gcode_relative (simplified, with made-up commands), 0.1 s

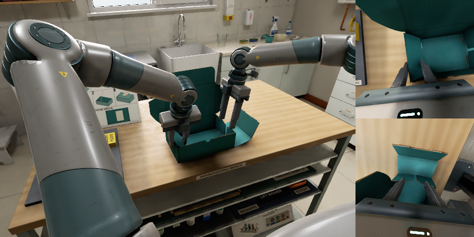R 675 -145 84, 0 14 -99, -100 -8 -1, 69. L 629 79 62, 34 1 -94, 8 -100 2, 41. Base. Camera 17 220 539, 84 -20 -51, -26 -97 -5

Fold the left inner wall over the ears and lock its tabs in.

T1 G91 G1 X0.0 Y0.0 Z0.0 A0.0 B0.0 C0.0 S69.8
T2 G91 G1 X-0.3 Y3.6 Z-3.1 A0.0 B0.2 C0.0 S30.9
